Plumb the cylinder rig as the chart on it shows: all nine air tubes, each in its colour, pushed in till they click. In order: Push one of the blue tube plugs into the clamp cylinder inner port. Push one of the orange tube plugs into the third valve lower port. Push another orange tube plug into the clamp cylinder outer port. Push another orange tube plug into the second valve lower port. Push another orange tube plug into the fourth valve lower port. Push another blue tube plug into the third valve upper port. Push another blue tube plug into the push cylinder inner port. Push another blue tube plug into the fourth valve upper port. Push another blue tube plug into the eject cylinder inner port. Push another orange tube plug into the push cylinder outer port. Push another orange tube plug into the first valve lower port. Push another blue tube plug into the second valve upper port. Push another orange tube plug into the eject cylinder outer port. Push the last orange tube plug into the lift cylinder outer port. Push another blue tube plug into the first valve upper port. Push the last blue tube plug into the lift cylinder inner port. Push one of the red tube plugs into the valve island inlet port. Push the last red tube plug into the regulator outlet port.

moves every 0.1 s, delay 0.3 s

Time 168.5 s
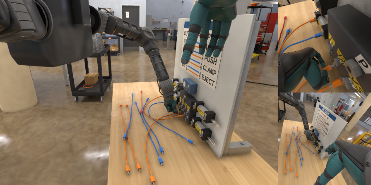C523 R531516342486598510559500580096t515488623i521606624m504606625r487607622e442486292 L561639492539585465511458410002t517465607i520442609m507455563r490457556e509523534

Lt504479486i505520485
Lt504478485i505521484
hold
L504498502500501498500
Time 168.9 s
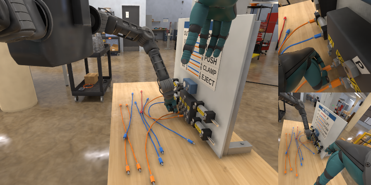C523 R531516342486598510559500580096t515488623i521606624m504606625r487607622e442486292 L561638492539585465510458410001t517465607i518442609m507455563r490457556e509522535

L507497503500503497500
L509496503
L512494503
L513494502500500498500
L515493502
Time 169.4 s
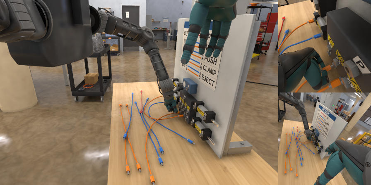C523 R531516342486598510559500580096t515488623i521606624m504606625r487607622e442486292 L562638492540585464508458410001t517465607i518442609m507455563r490457556e508522535

L517493502500499497500
L519493502
L518493502
L518493503
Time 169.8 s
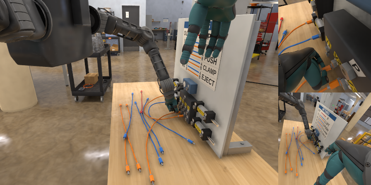C523 R531516342486598510559500580096t515488623i521606624m504606625r487607622e442486292 L563638492540584464507458410001t516464606i518441609m507455563r490457556e509522535

L519493503
L518494503
L512496502501500498500
L506498501501501500500e503498497
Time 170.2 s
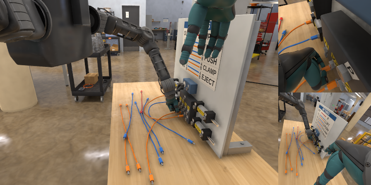C523 R531516342486598510559500580096t515488623i521606624m504606625r487607622e442486292 L565638492540584464508458410001t515464606i518441609m507455563r490457556e509522535

L501500501500501501500
L497502500500501501500
L496502500
L497502500
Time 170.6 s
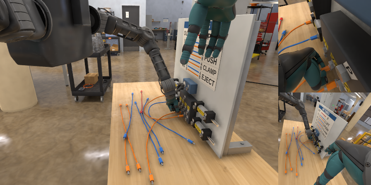C523 R531516342486598510559500580096t515488623i521606624m504606625r487607622e442486292 L565638492540585465507458409001t514464606i518441609m507455563r490457556e509522534

Lt504478486
hold
Lt503483490i503517489
Lt501494497i501506497
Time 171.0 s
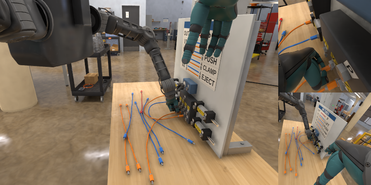C523 R532516342486599510559500580096t515488623i521606624m504606625r487607622e442486292 L564638492539585464507459409001t516465606i518441609m507455563r490457556e509522534

Lt500501500i500499500
Lt500503500i499497500
Lt500505500i499495500
Lt500506501i499494499m500501505r500502504
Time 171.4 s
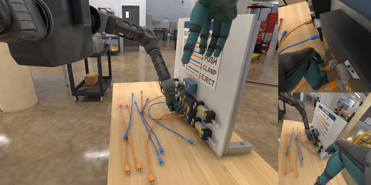C523 R532516342486599510559500580096t515488623i521606624m504606625r487607622e442486292 L564638492539585464507459409001t516465606i519441609m507455563r490457556e509522534

Lt501505501i499497499m500502507r500501505
Lt501501500i500499499m500501508r500501505
Lt501498500m500500506r500501506
Lr500501505
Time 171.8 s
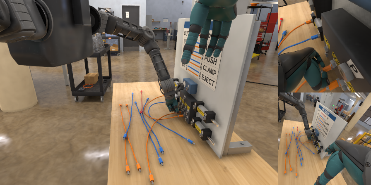C523 R531516342486598510559500580096t515488623i521606624m504606625r487607622e442486292 L564638492539585464507459409009t516470606i518437609m507456564r490458556e509522534

L500500499m500500502r500501504
hold
hold
L497498499m500500501
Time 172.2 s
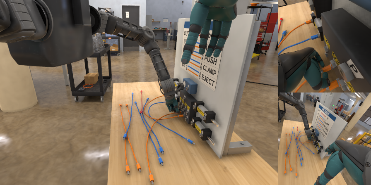C523 R532516342486598510559500580096t515488623i521606624m504606625r487607622e442486292 L564638492539585464507459409009t517471607i518435608m507457573r490460564e509522534

L493495499
L489490499
L485485500500499500500
L480481501500496500500
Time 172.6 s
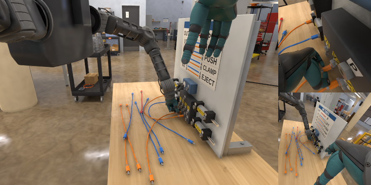C523 R532516342486598510559500580096t515488623i521606624m504606625r487607622e442486292 L563638492539585464507458409008t517470607i518435608m507457574r490460566e509522534

L475479504501493501500
L470481508502488502500
L465485511502484502500
L461488512503483502500e490495512
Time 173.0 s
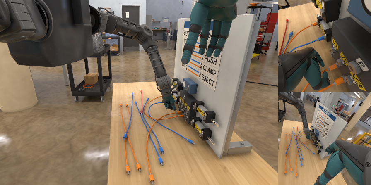C523 R532516342486598510559500580096t515488623i521606624m504606625r487607622e442486292 L557632492540585465509458410008t517470607i518435608m507457574r490460566e506519539

L461488513503483502500e491495510
L462490513503482502500
L462493513503481503500
L462498512502482503500
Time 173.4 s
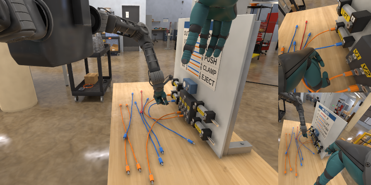C523 R531516342486598510559500580096t515488623i521606624m504606625r487607622e442486292 L542625497544587477529462412008t517470607i518435608m507457574r490460566e502516546

L462501512502482503500
L462503513502482504500
L462504513502482504500
L462505513502482503500
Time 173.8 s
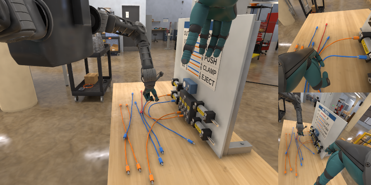C523 R532516342486598510559500580096t515488623i521606624m504606625r487607622e442486292 L525622503546589492553466423008t517470607i518435608m507457574r490460566e497516550

L462504513502482503500e491501506
L463504512501482504500e491498507
L463505513501482504500
L462506513501482504500
